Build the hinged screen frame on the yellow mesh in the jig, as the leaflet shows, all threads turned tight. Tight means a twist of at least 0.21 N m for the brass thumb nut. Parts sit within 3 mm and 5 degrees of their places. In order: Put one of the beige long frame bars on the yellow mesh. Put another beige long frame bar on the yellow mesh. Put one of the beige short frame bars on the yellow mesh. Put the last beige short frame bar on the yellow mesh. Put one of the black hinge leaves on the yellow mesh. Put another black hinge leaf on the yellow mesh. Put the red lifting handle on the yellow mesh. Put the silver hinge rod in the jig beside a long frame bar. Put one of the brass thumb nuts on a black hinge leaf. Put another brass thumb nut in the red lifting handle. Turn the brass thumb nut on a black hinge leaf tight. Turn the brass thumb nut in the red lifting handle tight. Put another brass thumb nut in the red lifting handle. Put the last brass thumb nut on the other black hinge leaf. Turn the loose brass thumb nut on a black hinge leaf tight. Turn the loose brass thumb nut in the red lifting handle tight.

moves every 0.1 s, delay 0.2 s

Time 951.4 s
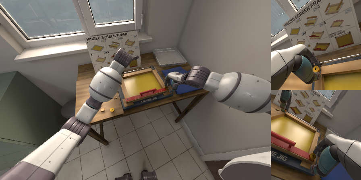C554 R561638358499600502479498598042t522527653i534589654m509589655e661576263 L472638390501600500562499421020t521462652i534421654m509422654e427630281 E492554

Li499507498
Lm500505498
Lt501491498
hold
Li499506499
L500499500501501500500t501488497i499508498m499506498
L500499500501506500500t502483495i498510497m499508497
L500499500500511500500
L500499500500514500500t502482495i498511497m500509497
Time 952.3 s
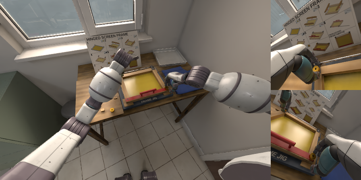C554 R561638358499600502479498598042t522527653i534589654m509589655e661576263 L472638390501600500559500419018t521460652i534422654m508423654e425630280 E492554

L499499500500514500500
L500499500500514500500t501482494
L500500500500514500500t500481494
L500500500500514500500t499478492i498513496m500509496
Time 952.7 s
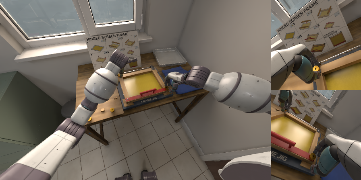C554 R561638358499600502479498598042t522527653i534589654m509589655e661576263 L472638390500600500544500410016t524460653i533423654m508424654e421629279 E492554

L500500500500514499500t498475491i498514496m500510496e482496496
L500500500500514499500t498474490i498515495m500511495
L500499500500514499500
L500499500500514500500t497474490
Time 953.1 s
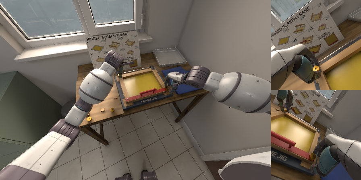C554 R561638358499600502479498598042t522527653i534589654m509589655e661576263 L471639390500600500525500403015t525459653i534423655m508425654e415628278 E492554

L500499500501513500500
L500499500501509500500
L500499500500504499500
hold
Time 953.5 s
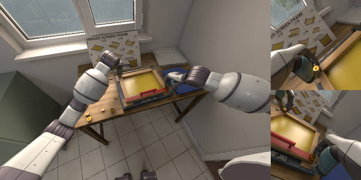C554 R561639358499600502479498598042t522527653i534589654m509589655e661576263 L471639389500600501507501400015t525459652i534423654m508425654e409627276 E492554

hold
L500499500500506500500t496474490
L500499501500512500500
L500499500500515500500
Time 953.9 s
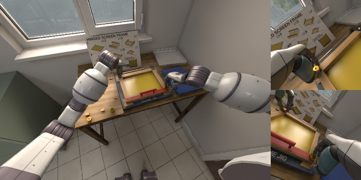C554 R561639358499600502479498598042t522527653i534589654m509589655e661576263 L471639390500600500503500400015t525459652i534423654m508425654e408626276 E492554

L500499500500515500500t495473490
L500499501500515500500
L500499500500515500500
L500500500500515499500t494473490m500510496
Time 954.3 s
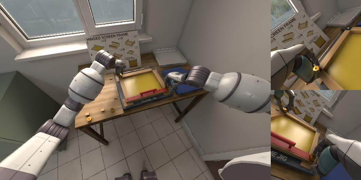C554 R561638358499600502479498598042t522527653i534589654m509589655e661576263 L471639390500600500485500401015t525459652i534423654m508425654e404625276 E492554

L500500500500515499500
L500499500500515500500
L500499501500514500500
L500500501500509500500t493474489
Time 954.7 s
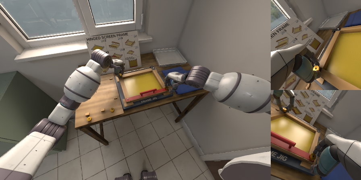C554 R561638358499600502479498598042t522527653i534589654m509589655e661576263 L471639390500600500464500407015t525459653i534422655m508425654e400622276 E492554

hold
hold
L500500500500500500500
hold
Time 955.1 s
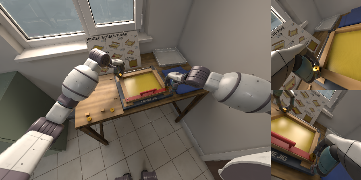C554 R561638358499600502479498598042t522527653i534589654m509589655e661576263 L471639390500600500456500410015t524459653i534422655m508426654e398620277 E492554

hold
Lt492473489m500508496
hold
R500496500 Lt495484494i498510497m500505497
R500485500 Lt499497500i500502500m500501500
R496474499500498500500t500499500m500501500 Lt500501500i500499500m501500500
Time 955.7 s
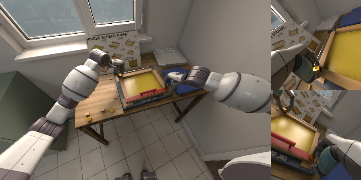C554 R561638358499600501479498598042t522527653i534589654m509589655e661576263 L471639390500600500456500410015t524459652i534422655m508426654e398620277 E492554

R487469496500492500500 Lm500499500
R475473492500486500500 Lt499500500i500499500m500499500
R463482487500483500500 L501499500t499500500m500498500
R455491484500482500500 L501495500t500503500i500496500m500495500
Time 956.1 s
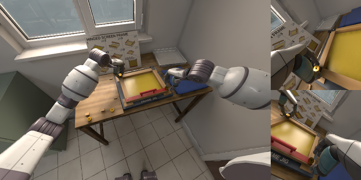C554 R558628357499600502472498596043t522527653i533589654m509590655e662573264 L471639390500600500456500410019t525462653i534420655m508425654e398620277 E492554

R452496483500482500500 L501483500t498508499i499492499m501489500
R459498485499484500500 L500477500t498512500i499491500m501485500
R477499492499491500500 L500484500t498509500i500494500m501490500
Li500498500m500497500
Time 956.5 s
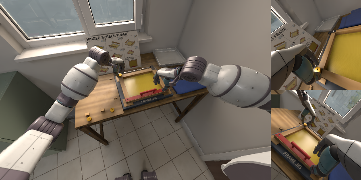C554 R538624350499600501446498584043t522526653i533589654m509590655e654581273 L471633390500600500455500410035t523469653i534413654m509414654e397619279 E492554

hold
L500500500t499500500
Le495496501
Le485486504
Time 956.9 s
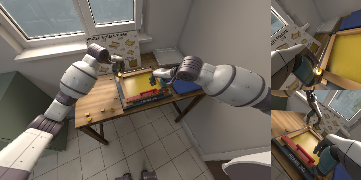C554 R536624349499600501444499583043t522526653i533589654m509590655e653582274 L471632390500600500455500410043t522473653i534411655m509410654e397618279 E492554

L500499500e476477506
Le474473507
Le475472507
R500500500 Le477471507
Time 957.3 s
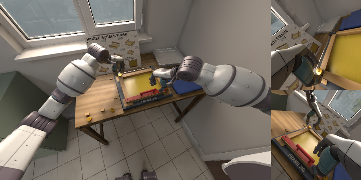C554 R536624349499600501444499583043t522526653i533589654m509590655e654582274 L471632390499600500455500410042t522473653i534411655m509410654e390610282 E492554

Le481475506
hold
hold
hold
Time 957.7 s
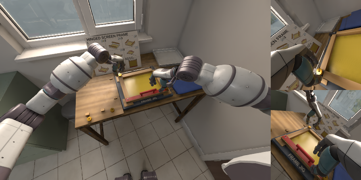C554 R536625349499600501444499583043t522526653i533589654m509590655e653582274 L471632390499600500456500410042t522473653i534411655m509410654e383602284 E492554

hold
hold
R481500493500492500500e492505510
R461500485500485500500e482514520 L498498499
R450500482500481500500 L493488489500500499500
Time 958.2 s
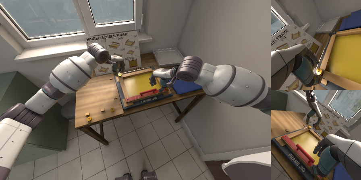C554 R533624348499600501441499581043t522526653i533589654m509590655e652583276 L471632390500600500456500410042t522473653i534411655m509410654e382601284 E492554

R450500483500481500500 L487478476
R451499483500481500500 L481479462500501500500
R452499482500482500500 L477488453
R452500482500482500500 L475496449499502500500e462493461
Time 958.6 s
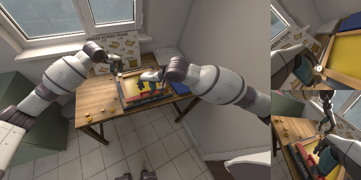C554 R513625341499600501421499562043t522526653i533589654m509590655e640592287 L466625381500600501455501411042t522473653i534411655m509410654e375599278 E492554

R451500482500481500500 L474498449e462490459
R451500483500481500500 L474500449499502500500e464488456
R451500483499482500500 L475500449499502500500e466486454
R452502483499482500500 L475499449499502500500
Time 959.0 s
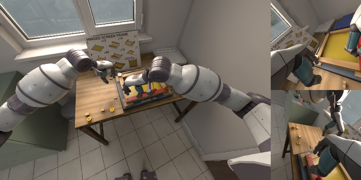C554 R493624333499600501408499538043t522526653i533589654m509590655e625599298 L456624360500600501453501412042t522473653i534411655m509410654e360596261 E492554

R452506483500482500500 L475501448
R454512483500482500500 L474501448499502500500
R457518484500482500500 L474500449499502499500
R467527488500483500500 L475502449499502499500
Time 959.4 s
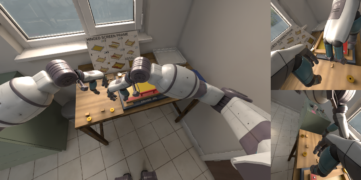C554 R475626327500600500401500516043t522526653i533589654m509590655e611602307 L446624341500600501452501412042t522473653i534411655m509410654e349590246 E492554

R478532492500485501500e481508504 L476505449499502500500
R489530496499488501500e492506500 L476512450
R496524498500492501500 L478518454499502500500
R500514500500496500500 L483528464
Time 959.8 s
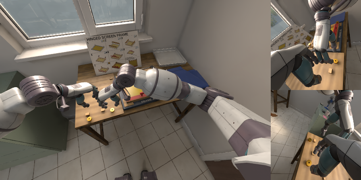C554 R462638323500600500400500492043t522526653i533589654m509590655e598606311 L436626320500600501449500414043t522473653i534411655m509410654e338574223 E492554

L488535475
L493534488499501500500
L497528496
L500516500499501500500
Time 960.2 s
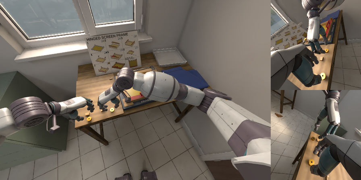C554 R462643323500600500401500487043t522526653i533589654m509590655e596608310 L429638306500600500448500415042t522473653i534411655m509411654e332559209 E492554

L500505500
L500500500
hold
R500502500 L500502500
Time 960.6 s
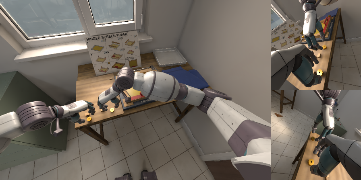C554 R462642323500600500401500487043t522526653i533589654m509590655e597608310 L429643306500600499447499415042t522473653i534411655m509411654e333561208 E492554

R500509499 L500509500
R500517497 L500517500
R500520497 L500520500
R500518499 L500518500
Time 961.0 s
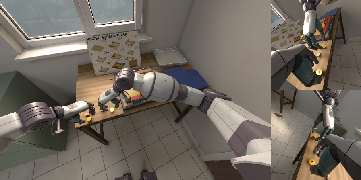C554 R462646322500600500401500487043t522526653i533589654m509590655e597609309 L429647306500600499447499415042t522473653i534411655m509411654e333564208 E492554

R500511500 L500511500
hold
hold
Rt500501500i500499500m500498500 Lt500499500i500501500
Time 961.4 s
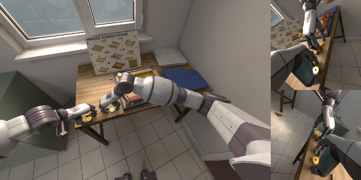C554 R462651322500600500401500487043t522526653i533589654m509590654e597611307 L429652306500600499447499415042t522473653i534411655m509411654e334567208 E492554

Rt500504500i500496500m500495500 Lt500496500i500505500m500504500
hold
Rt500504500i500496500m500495500 Lt500496500i500505500
Rt500503500i500496500m500495500 Lt500497500i500505500m500504500
Rt500503500i500496500m500495500 Lt500497500i500505500
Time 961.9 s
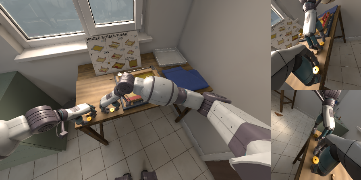C554 R462651322500600500401500487034t522530653i533585654m509585654e597611307 L429652306500600499447499415034t522469653i534416655m509414654e334567208 E492554

Rt499503500i500496500m500495500 Lt499497500i500505500m500504500
Rt499503500i500496500m500495500 Lt499497500i500505500m500504500
Rt500504500i500496500m500495500 Lt500497500i500505500
Rt500504500i500496500m500495500 Lt500496500i500505500m500504500
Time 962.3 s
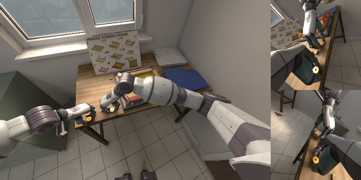C554 R462651322500600500401500487025t521534653i533580654m509579655e597611307 L429652306500600499447499415026t521466653i534422655m509419654e334567208 E492554

Rt500504500i500496500m500495500 Lt500499500i500505500m500504500
Rt500499500i500495500m500500499 Lt500501500i500500499m500504501
Rt500503499i500499500m500498499 Lm500504500
Rt501509498i499498499m500496498 Lt501494499i499503499m500500499
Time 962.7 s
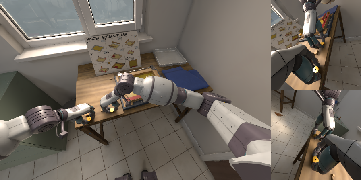C554 R462651322500600500401500487020t521535653i534577655m509575655e597611307 L429652306500600499447499415020t521465653i534426655m509423654e334566208 E492554

Rt501513497i499498498m500495498 Lt501488497i499507499m500501498
Ri499496498 Lt501491498i499505499m500500499
Rm500494498 Lt501492498i499505499m500502499
Ri500495499 Lt501491499i499506499m500504499
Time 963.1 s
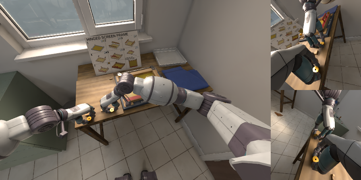C554 R462651322500600500401500487018t522537653i533577654m509575654e597611307 L429652306500600499447499415018t521463653i534426655m509423654e334566208 E492554

Lt501490498i499506498
Li499507498
Lt501489497m500504498
R500498500 L500498500
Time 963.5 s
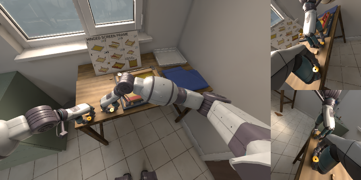C554 R462651322500600500401500487018t522537653i534576654m510574654e597611307 L429652306500600499447499415018t521463653i534427655m509423654e334566208 E492554

R500488500i499495499m499494498 L500489500500499500500
R501476501t501511497 L501477501500498500500
R503464504t501512497 L506467503500496500500
R507458508500499500500i499494498 L514463507500494500500i499507498e500500511
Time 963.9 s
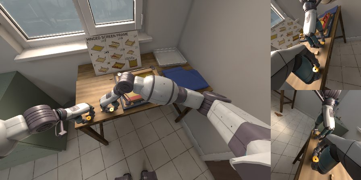C554 R462646322500600500401500487017t522537653i534576655m509574655e597609309 L429647306500600499448499415017t521462653i534426655m509423654e334564208 E492554

R514457517t501514497i498493498m500493497 L526466513500493500500t502488497i499508497m500505498e506523522
R522463526 L536474519500492500500t502487496i498509497m500506498e515547533
R529473535499499500500t501514496 L543484522500491500500t502486496e524563542
R532482540 L546489523500491500500
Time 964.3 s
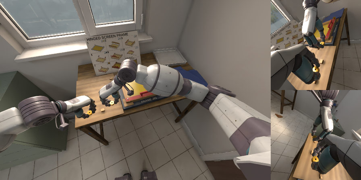C554 R468629328500600500401500486017t522538653i534576655m509574655e601601314 L439634311500600499457499410017t521462653i534427655m509423654e336573216 E492554

R534492540 L548496523500492500500
R535496541500499500500 L548499523500492501500
R536499541 L548501523500492501500
R535500541500499500500 L548500523500492501500e550543551
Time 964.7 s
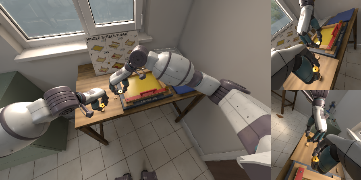C554 R482624345499600500401499485017t522538653i534576655m509574655e609594313 L458631320500600499468499405017t521462653i534427655m509423654e351599237 E492554

R535500541 L547501523500492500500e551535548
R535500541500499499500 L546502523501492500500e551530544
R535501541 L543504521501492500500e549526538
R534499541501499500500 L537505518500493501500
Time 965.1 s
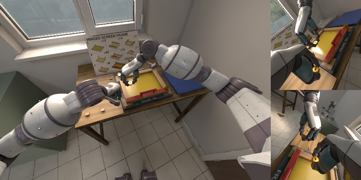C554 R495624360499600499401499484017t522538653i534576655m509574655e614591312 L475631329500600499478499402017t521462653i534427655m509423654e367611252 E492554

R535499541501499500500 L526509512500495501500
R535501540 L516512507501497500500
R534500540500499499500e501489506 L507509503
R534499540e498488508
